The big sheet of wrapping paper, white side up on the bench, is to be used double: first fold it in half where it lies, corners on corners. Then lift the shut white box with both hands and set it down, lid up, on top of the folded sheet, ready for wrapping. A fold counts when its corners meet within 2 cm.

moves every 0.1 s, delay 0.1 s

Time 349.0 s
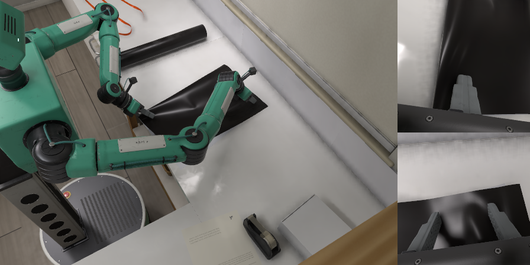C555 R556782496546582535561499421064e494722393 L451781469569572503549455425000e399721556

R496502503499500500490
R496502503500501500492
R496502504500501500490
R496502504499500500491
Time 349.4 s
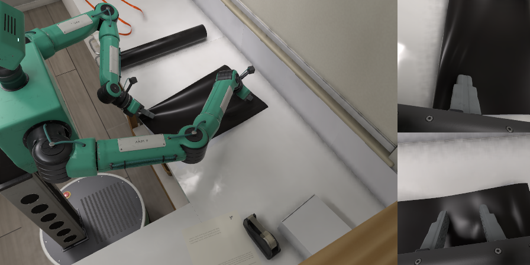C555 R554782498546582535561499421047e494722394 L451781469569572503549455425000e399721556

R497502503
R498502501
hold
hold
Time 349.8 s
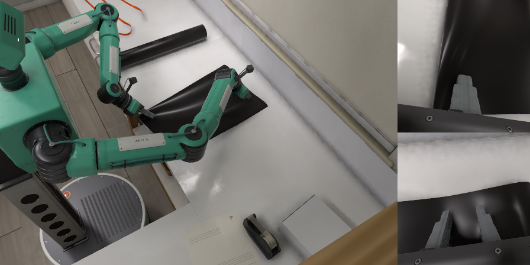C555 R553782499546582535561499421037e493722395 L451781469569572503549455425000e399721556

hold
R501502497500500500518
R504502493500500500535
R505502491
R504502492
R503502494500500501497
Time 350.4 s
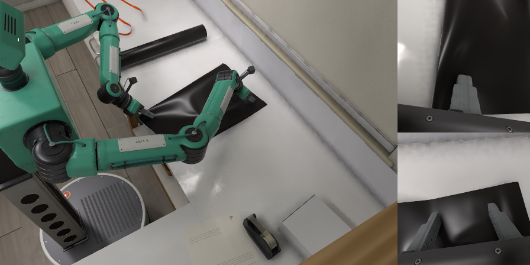C555 R555782497546581535561499421072e494722393 L451781469569572503549455425000e399721556

R501502496501500502500
R500502498
R500503499500500501503
hold
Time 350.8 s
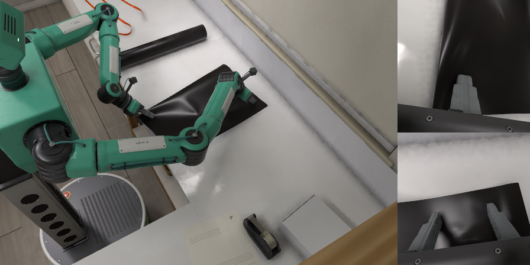C555 R556782496545581536561501421069e494723392 L451781469569572503549455425000e399721556

hold
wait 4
R500502498
R500502499499500500493
R499502500
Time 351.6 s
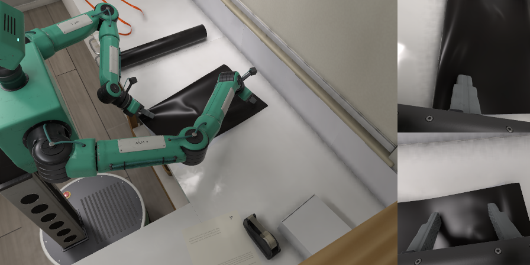C555 R556782496545582536561500421072e494723392 L451781469569572503549455425000e399721556

R497501502500501500490
R496501502
R496501503500500501492
R496501503
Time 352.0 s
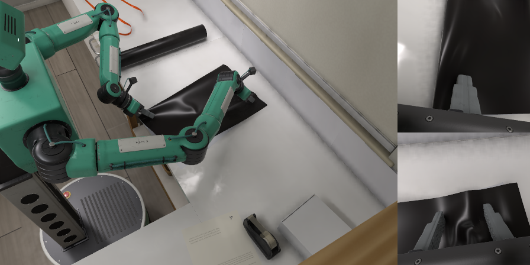C555 R555782497546581535561500421059e494722393 L451781469569572503549455425000e399721556

R496501504500500500492
R496501503500500500500
R497501503
hold
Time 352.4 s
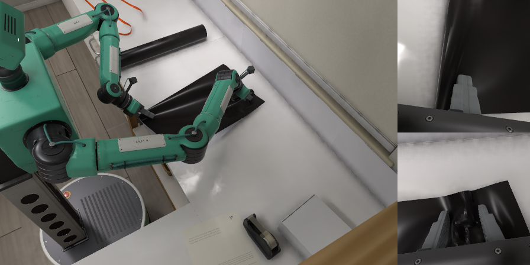C555 R554782498546582535561500421044e494722394 L451781469569572503549455425000e399721556

hold
hold
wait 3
R500501498500500501508
R501501497500500501516
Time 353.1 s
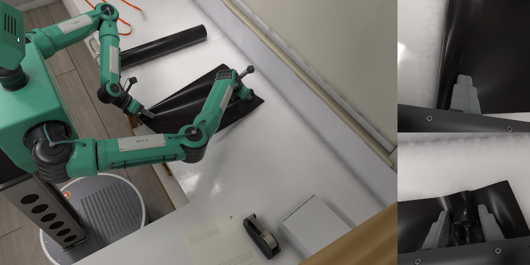C555 R554782499546582535561500421044e493723394 L451781469569572503549455425000e399721556

R502501495
R503501494500500500508
R503501494
R503500495500500500503
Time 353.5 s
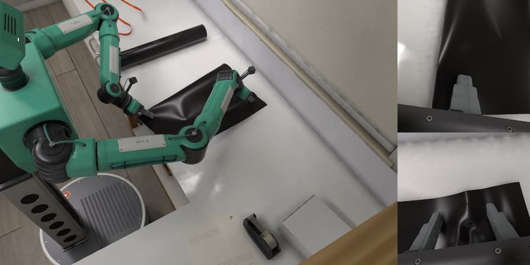C555 R555782497546582535561500421067e494723393 L451781469569572503549455425000e399721556

R502494496e501495500
R501486497
R499476497
R496473494501500501515
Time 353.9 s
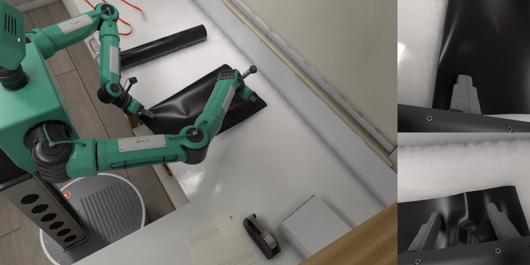C555 R555778496546582535561500421070e494720392 L451781469569572502549455425000e399721556

R491474483503500503500
R484479471505500504514
R480480462507500505500
R478482462507500506500
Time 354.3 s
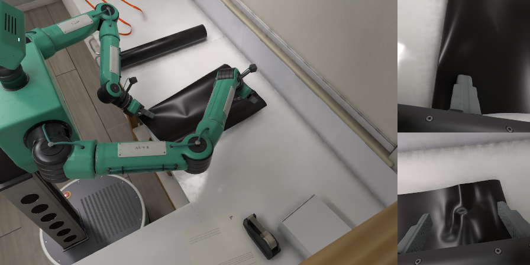C555 R551768488543581539561506421100e497716381 L451781469569572502549455425000e399721556

R485489475505500504500
hold
hold
hold
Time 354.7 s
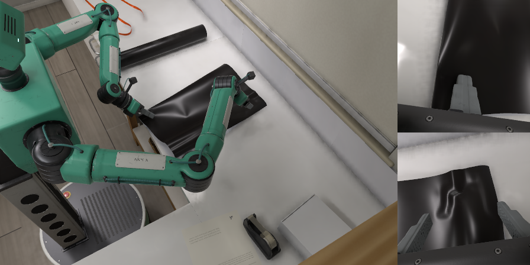C555 R546765479539581544561514422100e497716366 L451781469569572503550456425000e399721556

hold
hold
R499499498
hold
hold
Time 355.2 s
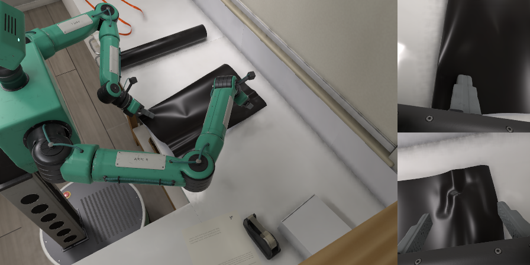C555 R546765479539581544561514422100e497716366 L451781469569572503550456425000e399721556

R499499500
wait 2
R493500518499498498477
R486500537499496496460
R482501548499496494460e498499541
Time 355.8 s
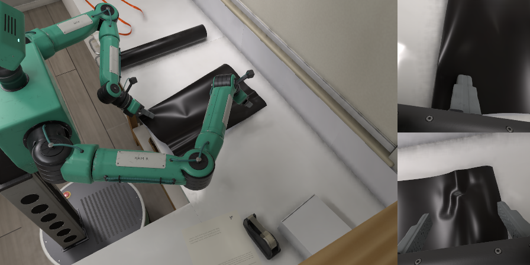C555 R545765484539580545563512423089e498716368 L451781469569572503550456425000e399721556

R482500547499496494460
R482500546500495494471
R483500545500495494460
R483501545499496494476
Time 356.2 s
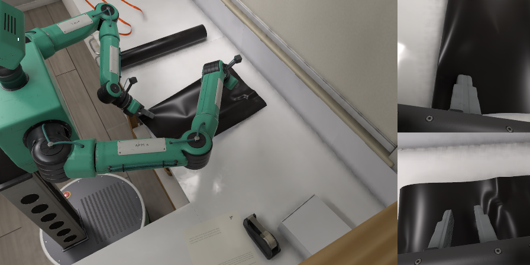C555 R538766503543578547568506427021e496716385 L451781469569572502549455425000e399721556

R483501544499496494486
R484507537500497496500
R487513528500498497500
R489517518
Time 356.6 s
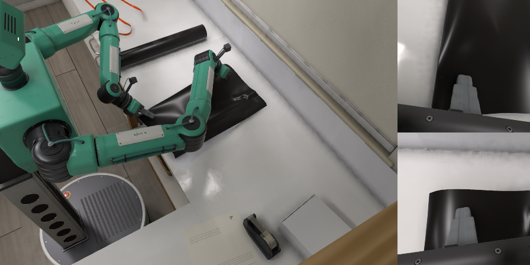C555 R532768520545575548572501431000e492717401 L451781469569572502549455425000e399721556

R492518512
R495519506
R497516503
R497512502
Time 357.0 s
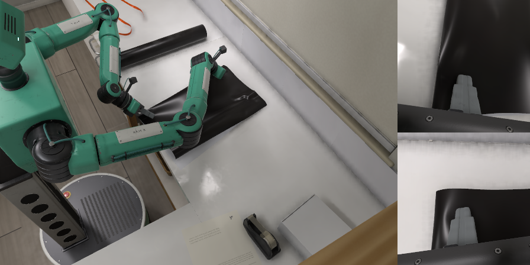C555 R529776525546575548572500431000e489722408 L451781469569572502549455425000e399721556

R496507503
R496504504
R496502504
hold
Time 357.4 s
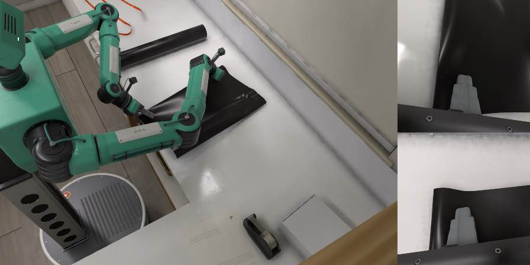C555 R528779527546575548572500431000e488724410 L451781469569572502549455425000e399721556

hold
hold
R500487498e502492499
R501473496e505484496
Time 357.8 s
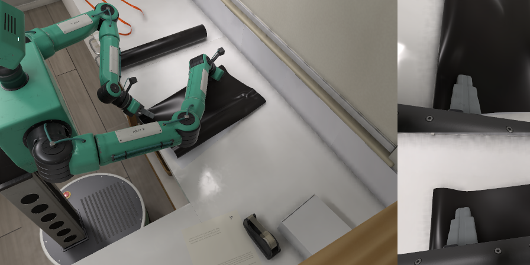C555 R527779527546575548572500431000e487724410 L451781469569572502549455425000e399721556

R504462493
R506461488500500500510
R510465479500501500508
R513473470500502500513
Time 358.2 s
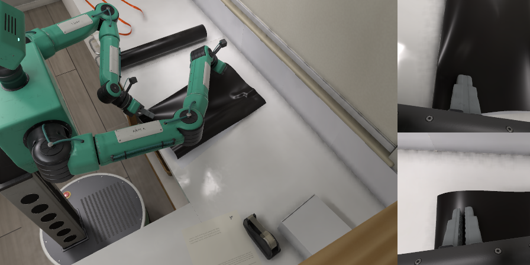C555 R529764524546574548572500431009e490717407 L451781469569572502549455425000e399721556

R516484459500503500500
R519491452500504500522
R520496448500505500500
R520496448500505501513e508495458
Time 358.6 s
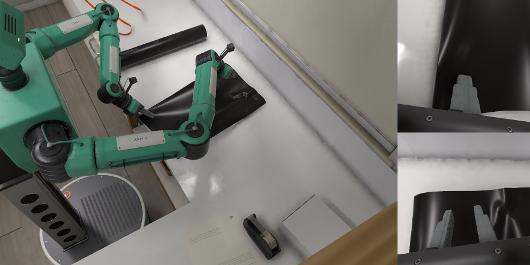C555 R537758506549574546569500427031e495713392 L451781469569572502549455425000e399721556

R520497449500505501500
R520496449500505500513
R519496449500505500500
R519495448500505500512
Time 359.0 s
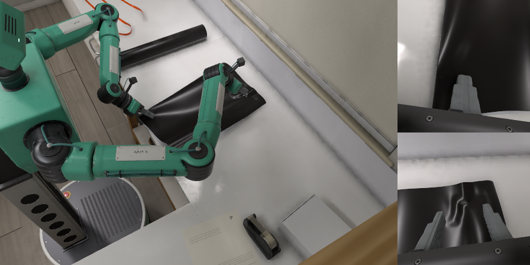C555 R545757485552574542563500422057e498711373 L451781469569572503549455425000e399721556

R519496448500505500500
R520497449500505500513e496497462
R520497449500505500500e495495464
R519497449500505500512e494495466
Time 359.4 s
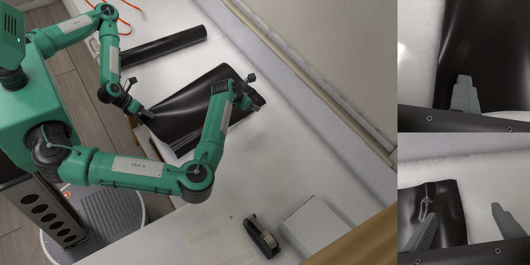C555 R554755463555574539557500418082e497711355 L451781469569572503550456425000e399721556

R519498449499505500500
R520497449500505500513
R520497449500505500500
R519497449500505500503
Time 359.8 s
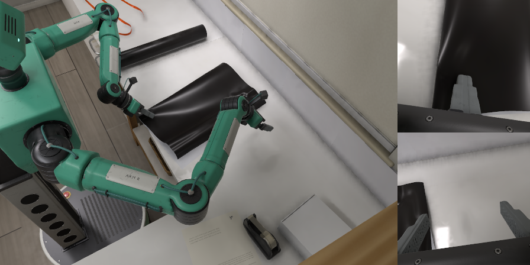C555 R562755441557574535551501414107e493709339 L451781469569572503550456425000e399721556

R519498450500505500500
R519499449500505500500e489496474
R519499449500505500500 L499498500
R519498449500505500500 L499492500
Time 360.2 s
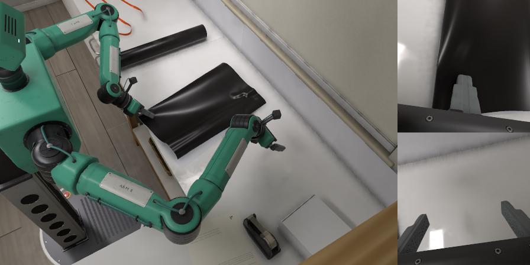C555 R570754420560574531545501411110e488709326 L451781469569572503550456425000e399721556

R519498449500505500500 L500480500e502484500
R519499449499505499500 L501470498500500500510e504477501
R518499449499505499500 L503467493501500500507e510477496
R518501449500505500500 L507469488501499500517e516481489
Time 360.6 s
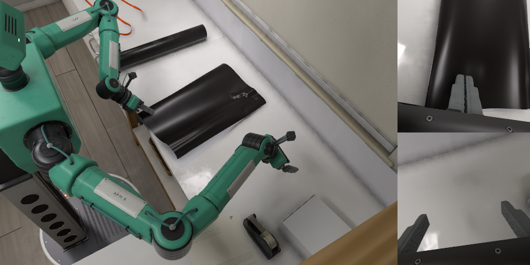C555 R579754398562574526539500408110e483708316 L451773468568573503550456425010e400716557

R519500449500505500500 L516479479501498500500e526489477
R519501449500505500500 L522490471502497501514e534497467
R518501449500505500500 L525498466503497501500e537501460
R518500449500505500500 L526498465503497501514e534500460
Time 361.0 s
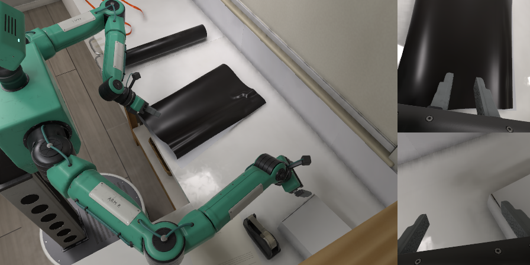C555 R587755376563574522532500405110e478708310 L459766458568573507553459426032e410711548

R518499449500505499500 L525498465502497501500e530500460
R518499450500505499500 L525498466502497500515e527501458
R518500450500506500500 L525498466503497500500e525501457
R518500449500506500500 L526498466503497501514e522502457
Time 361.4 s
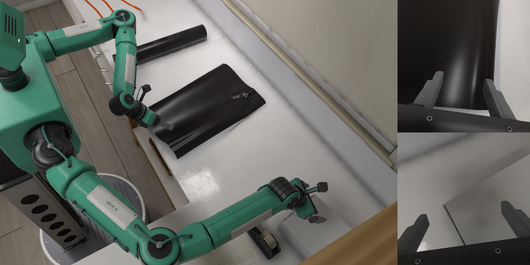C555 R595756355565574517525501403110e475708306 L470765443566574513556462427061e424711530

R518500449500505499500 L526498465502497501500e519502458
R517500453500505499500 L524498468502498500500e516500459
R510500471 L514499480
R503498490 L504498493
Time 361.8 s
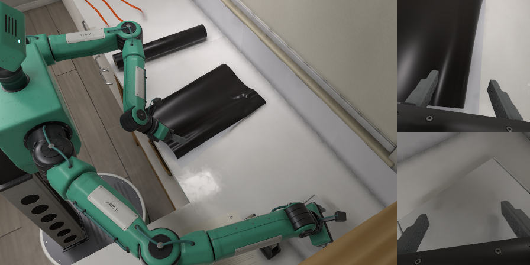C555 R603757334566574513518501402110e476708307 L481765429565574518560466427075e432711512

hold
hold
L499499501500500500500
hold
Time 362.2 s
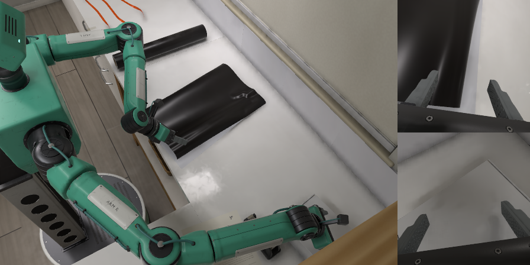C555 R604757334566574512518501402110e476709307 L482765429565574518559466427075e433711510

L500502502500500500494
R498498501 L500506507
L501510510500500500496
L501511509
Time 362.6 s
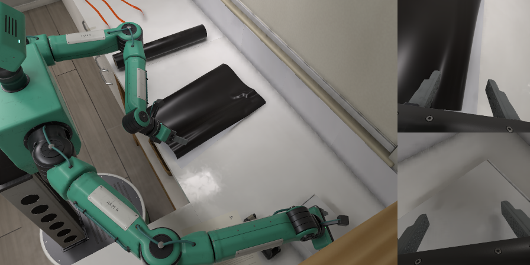C555 R604757333566574512518501402110e476709307 L482767431565574518560466427065e432711511

L502512505
L502514500
L503515496
L503514495
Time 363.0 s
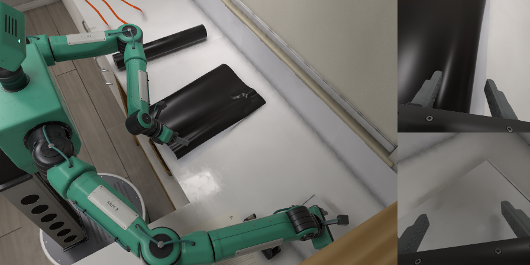C555 R604757334566574512518501402110e476709307 L484773432565574518560466427065e432714512

L503510495
L503507495
L504504494
L504502494
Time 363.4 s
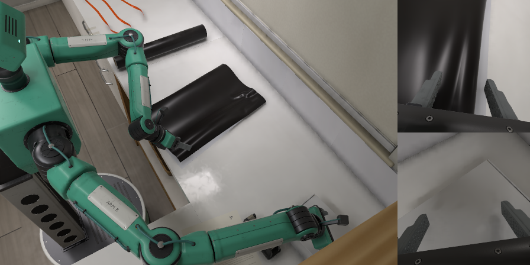C555 R604757333566574512518501402110e476709307 L486777430565574518560466427065e432718509

L503501495
L502503497
L500503499
hold
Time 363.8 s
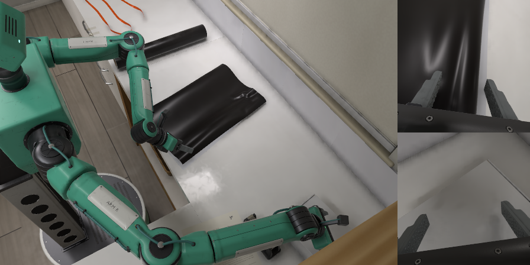C555 R604757333566574512518501402110e476709307 L487778428565574518560466427065e433719507

hold
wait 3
R496508502
R494517502
R493522502 L499500500
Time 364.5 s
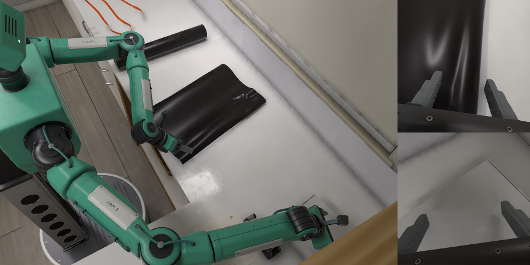C555 R603758334566574512518501402110e476709307 L487779428565574518560466427065e433719507

R493520502
R494512502
hold
R496510501
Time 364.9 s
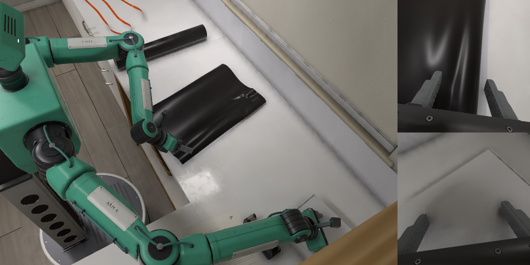C555 R602763334568573512518500402110e475711306 L487779428565574518560466427065e433719507

hold
R495510503
R489511513
R481511526500500504500
R476511535500499504500
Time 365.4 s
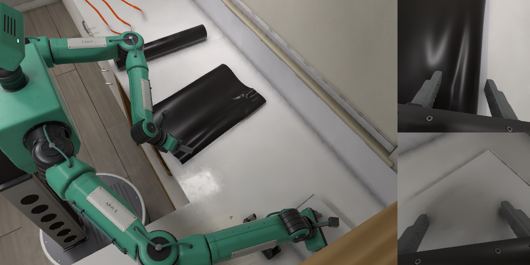C555 R601763335568572512517500402110e474710305 L487779428565574518560466427065e433719506

R477511536
R478511535
R478511535
R477511535500498503500
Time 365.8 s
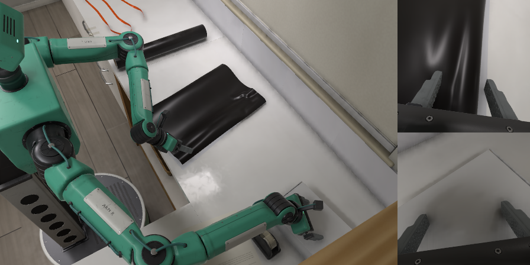C555 R592763348568572512517499402110e472710302 L487779428565574518560466427065e433719507

R477511536
R477512535
R477512535
R477512535500498504500
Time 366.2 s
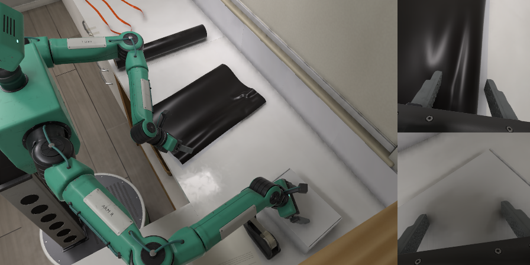C555 R584763361568572512518499402110e472710302 L487779428565574518560466427065e433719507

R477512536
R477512536
R477512536500498503500
R477512535
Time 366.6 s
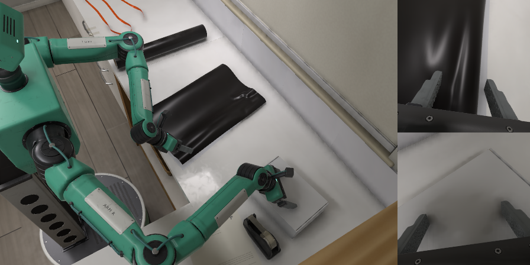C555 R576763374568573513519500402110e473711304 L487779427565574518560466427065e433719507

R477512535
R477512535
R477512535499498503500
R477512535
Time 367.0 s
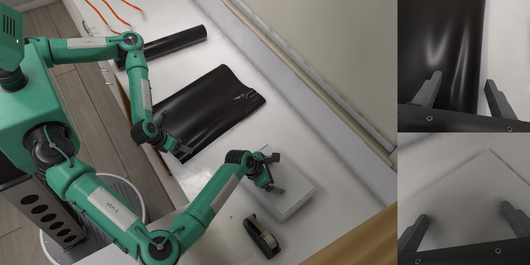C555 R568763387568572513520500402110e476712307 L487779427565574518560466427065e433719507

R478512533
R484512522
R492512511
hold
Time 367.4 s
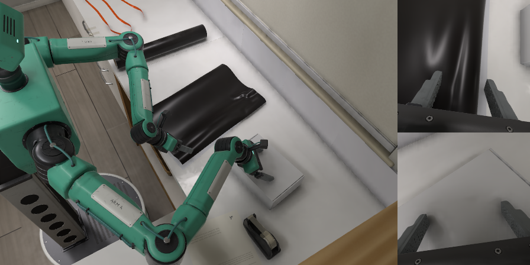C555 R561763399568572514520500402110e479714311 L487779428565574518560466427065e433719506

hold
hold
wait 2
R497501501 L499490501
R498491500 L497480502e501487503
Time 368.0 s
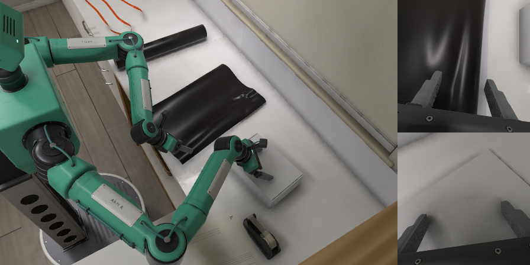C555 R561763399567573514520500402110e479714311 L487778427565574518560466427065e433719506

R499482499 L496469504e501481504
R500477498500498501500 L496465504500500499503e500480507
R503483494500496500500 L502469506502502499500
R510490489501493499500 L511478507504504500506
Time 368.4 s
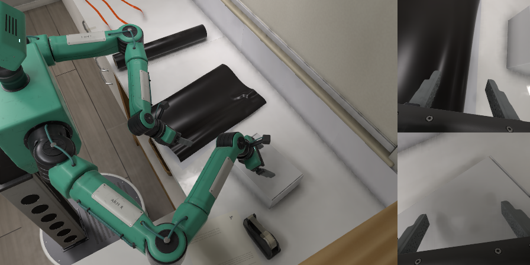C555 R561757399565574515523500403110e479712311 L487766429565574518559466427068e433712509

R518496483501490499500 L522488509505506500500
R522499479501487498500 L527496510506508500506
R523500478502486498500 L529499511507509499500
R522499478502486498500 L528498510507509499506
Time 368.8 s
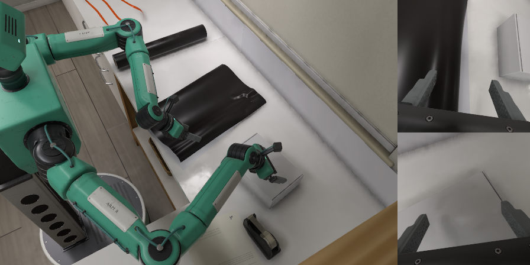C555 R569756391563573526538500407110e475711306 L496762433567573518552472419081e433707510

R522499478501486498500 L528498510507509499500
R522500478501485498500e499498499 L528498510507509500506
R522500478502485498500 L528499510507508500500
R522499478502486498500 L528498510507508499506
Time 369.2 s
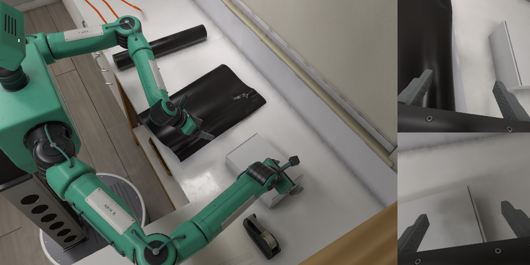C555 R579757382558571540556501417110e473710304 L509762437569571517541481411093e433704511

R521500478501486498500 L528498510507509499500
R521499479501486498500 L529498510507509499506e502496494
R521500479501485498500 L528498510507509499500e502495493
R522500478501485498500e517510524 L528498509506509499506
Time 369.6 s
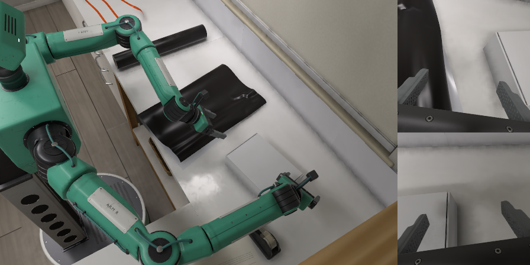C555 R589757372549569553572502430110e475712306 L522762441571568515529491405105e433702509

R522500478501486498500 L528498509506509500500
R520498480501487497500 L526498510506508500500
R510500488500491498500 L515499507504505499500
R502499496 L504498502502502499500
